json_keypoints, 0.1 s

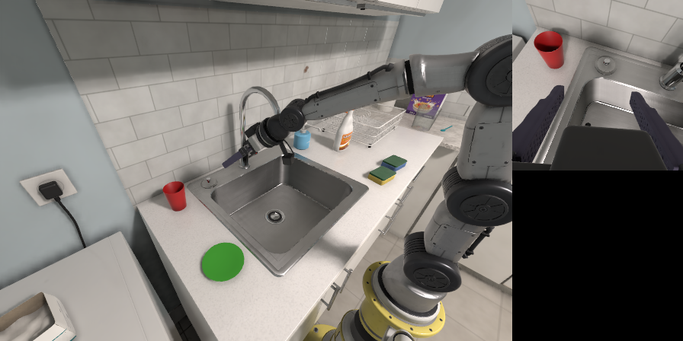R 493 129 371, 71 16 -68, 23 -97 1, 80. Camera 65 440 685, 61 -56 -57, -67 -74 0
{"arm": {"points": [407.7, 110.0, 453.4, 481.4, 177.9, 370.7, 504.6, 80.7, 371.9]}}

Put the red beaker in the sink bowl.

{"arm": {"points": [435.2, 143.7, 433.4, 502.5, 216.0, 348.9, 531.6, 120.3, 349.5]}}
